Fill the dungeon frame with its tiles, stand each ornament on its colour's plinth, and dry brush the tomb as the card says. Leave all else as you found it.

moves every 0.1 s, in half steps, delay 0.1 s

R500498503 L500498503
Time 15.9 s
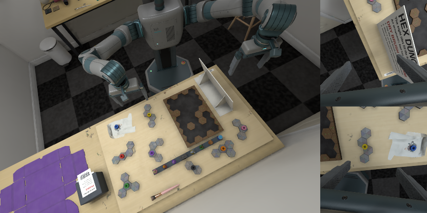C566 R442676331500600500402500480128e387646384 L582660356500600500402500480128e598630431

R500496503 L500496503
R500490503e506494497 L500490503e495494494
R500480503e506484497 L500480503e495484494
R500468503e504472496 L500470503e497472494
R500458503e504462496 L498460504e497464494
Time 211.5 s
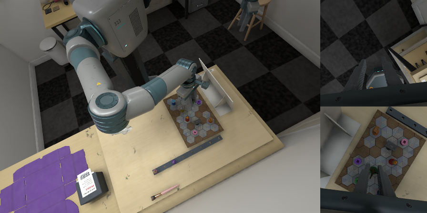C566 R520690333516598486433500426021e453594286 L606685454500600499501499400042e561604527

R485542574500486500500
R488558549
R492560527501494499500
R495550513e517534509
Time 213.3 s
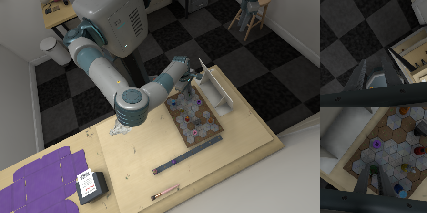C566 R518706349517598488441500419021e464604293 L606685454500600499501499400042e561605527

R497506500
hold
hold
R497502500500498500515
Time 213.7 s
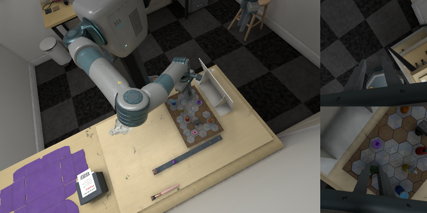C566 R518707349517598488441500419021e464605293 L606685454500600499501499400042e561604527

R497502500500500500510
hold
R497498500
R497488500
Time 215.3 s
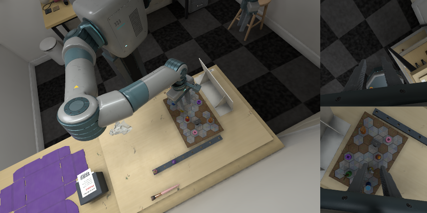C566 R509679318515598486429501429036e437587279 L606685454500600499501499400042e561605527

R453510344499524501500e403516467
R454518346499524501500e415522473
R454528346499524499500e422530478
R455536350499522499500
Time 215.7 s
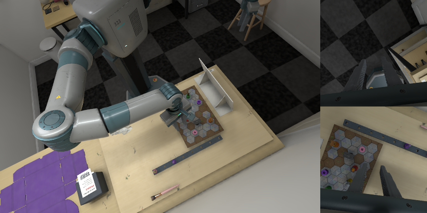C566 R502681292512598485420500440036e419590273 L606685454500600499501499400042e561605527

R457546351497522500500
R458550364497520500500
R464552383497518500500
R472552409499514499500
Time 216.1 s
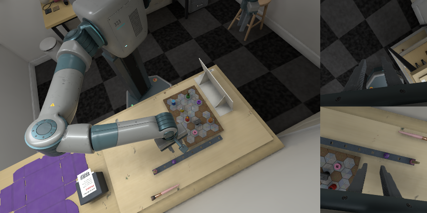C566 R495689267510598483413500450036e408596270 L606685454500600499501499400042e561605527

R480550434499510499500
R486552456497508500500e503526497
R491552470e510522499
R492556480e516526499
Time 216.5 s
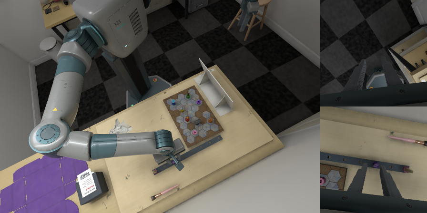C566 R492698256509598482410500456036e405602269 L606685454500600499501499400042e561605527

R496558487499502499500e516532499
R495556494e513530499
R497550497
R497536500
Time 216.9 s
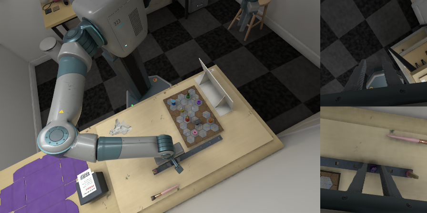C566 R491708254509598481410500457036e407606269 L606685454500600499501499400042e561604527

R499520501
hold
hold
hold
hold
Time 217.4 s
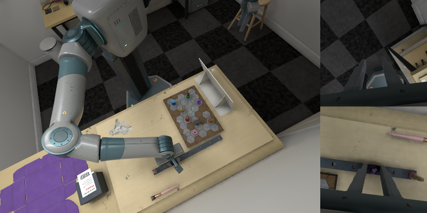C566 R491712254509598481410500457036e408609269 L606685454500600499501499400042e561604527

hold
hold
R499500501
hold
hold
R499500501500500500464
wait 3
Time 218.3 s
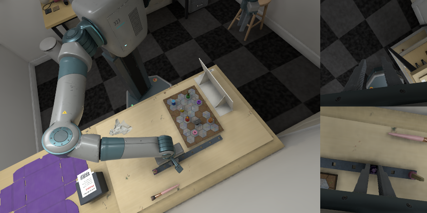C566 R491712254509598481410500457020e408609269 L606685454500600499501499400042e561604527

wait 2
R497488500
R497468500
R500434506
R505400517
R517390542
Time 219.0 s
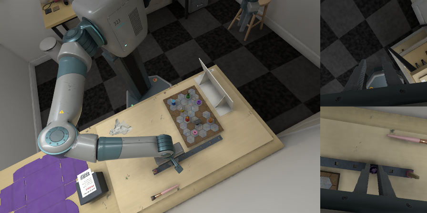C566 R492706254509598481410500457020e407607269 L606685454500600499501499400042e561604527

R534404575e531446510
R550436606e559458513
R564466629e584472517
R567486642501502501500e600480522
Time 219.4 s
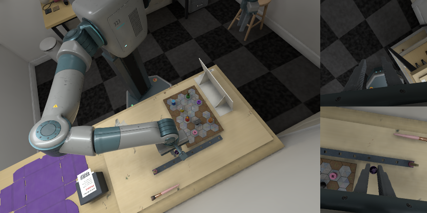C566 R498691267509598481410500457020e410598270 L606685454500600499501499400042e561605527

R570496648
R569500649
R569500649
R570500651501502499500
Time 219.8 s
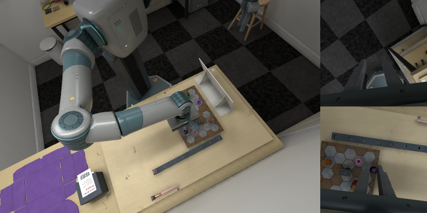C566 R510690292508598481409499458020e427595274 L606685454500600499501499400042e561605527

R569500649e624496556
R569498647
R567498642
R561504629
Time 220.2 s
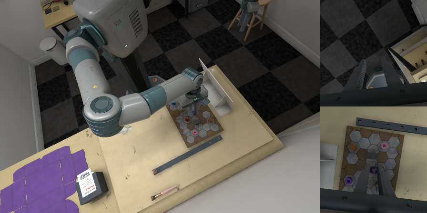C566 R522690317508598481409500459020e448594283 L606685454500600499501499400042e561605527

R550514609
R537532583
R524554557
R513562534
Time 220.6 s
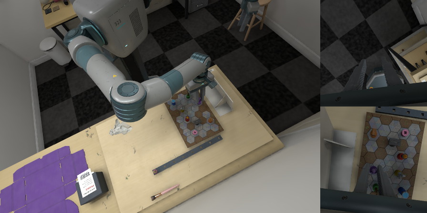C566 R531693335508598481409499459020e464597294 L606686455500600499501499400042e561605527

R504558516
R501540504e515526510
R497522500
hold
